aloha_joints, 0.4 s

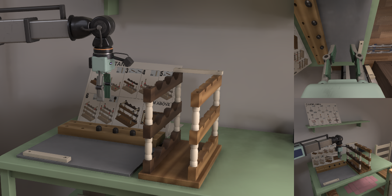R joints -11 94 114 114 1 -94 12, 725 135 1015, 0 1 -100, -1 -100 -1, 38. Torso joints 707. Camera 1332 -1122 1336, -33 92 -23, 94 34 1
[-0.194, 1.638, 0.114, 0.114, 0.009, -1.633, 0.208, 0.40, 0.707]

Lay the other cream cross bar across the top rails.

[-0.122, 1.567, 0.065, 0.065, 0.007, -1.566, 0.137, 0.40, 0.707]
